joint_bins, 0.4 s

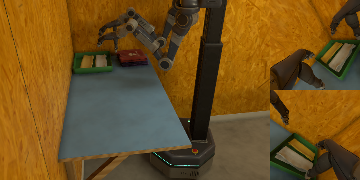R joints 1 28 -7 104 5 -78 -2, 576 -142 999, 27 3 -96, 95 17 27, 96, tips 15 -11 123, 21 104 125, 4 104 125, -12 105 121, -28 103 103. L joints -31 25 18 107 -2 -76 -3, 546 50 996, 27 -14 -95, -93 23 -30, 96, tips 15 10 124, 21 -104 124, 4 -104 125, -13 -105 122, -28 -103 103. Torso joints 611. Base. Camera 272 1568 1564, 6 -86 -50, -100 -6 -1

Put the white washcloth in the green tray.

120 125 125 149 121 119 142 254 128 128 128 128 128 128 128 128 128 128 128 128 128 128 128 133 121 130 155 124 114 127 255 128 128 128 128 128 128 128 128 128 128 128 128 128 128 128 128 128 128 128
